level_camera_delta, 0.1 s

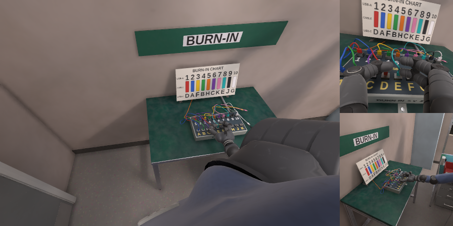R 320 858 614, -8 30 95, 99 -8 11, 14, tips 0 -19 158, 15 17 160, -15 18 160. Base. Head -35 50. Camera 954, 0 77 64, 100 0 0

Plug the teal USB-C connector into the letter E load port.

R501503499500500500499t500500501i500500500m500500500 B500500500 E501500
